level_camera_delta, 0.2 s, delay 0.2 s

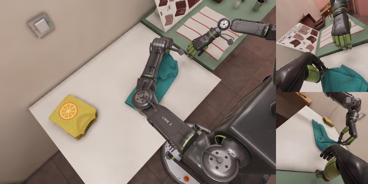R 313 878 638, -13 99 -6, -90 -14 -41, 45, tips 15 17 124, 21 77 125, 4 77 125, -13 78 122, -28 80 110. L 136 829 634, 4 100 7, -39 8 -92, 0, tips 16 -45 122, 21 -58 125, 4 -57 125, -13 -54 122, -28 -56 109. Base. Camera 942, -4 91 42, 100 4 0

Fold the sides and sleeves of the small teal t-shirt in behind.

R506501499500503500501t500500500i500500500m500501500r500501500l500501500 L506489487502503498500t501492497i499507498m500503499r500500500l500500500 B500500500
